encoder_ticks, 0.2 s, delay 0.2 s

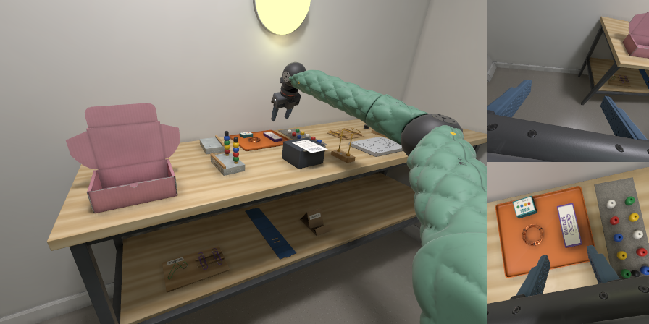R joints 103 64 -90 67 -98 77 11, 917 -754 131, 43 -12 -89, -16 -99 6, 59. L joints -6 66 60 138 -86 91 16, 461 508 235, 77 -26 -58, -32 -95 -1, 110. Torso joints 445. Base. Head -33 24. Camera 135 -51 388, 76 -49 -42, -54 -84 0
3223,2777,1025,2805,935,2929,2172,59,1975,2797,2735,3617,1072,3082,2228,110,445,0,0,2048,1673,2326

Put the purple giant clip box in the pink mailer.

3191,2775,1043,2767,959,2858,2149,59,1975,2797,2736,3617,1073,3082,2228,110,445,0,0,2048,1674,2326
